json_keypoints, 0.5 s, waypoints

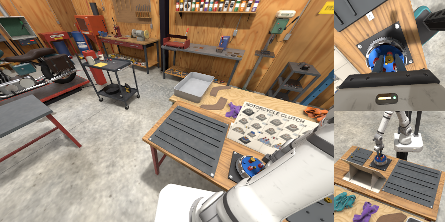R 303 -299 953, -1 0 -100, -72 69 1, 31. Base. Camera 6 164 1584, 73 12 -68, 17 -99 0
{"arm": {"points": [303.8, -298.7, 1073.2, 321.4, -316.5, 953.0, 284.4, -280.8, 953.3]}, "base": [0.0, 0.0, 0.000]}

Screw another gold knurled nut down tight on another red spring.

{"arm": {"points": [303.8, -298.0, 1072.9, 313.9, -299.7, 952.8, 292.0, -297.1, 953.0]}, "base": [0.1, 0.0, 0.000]}
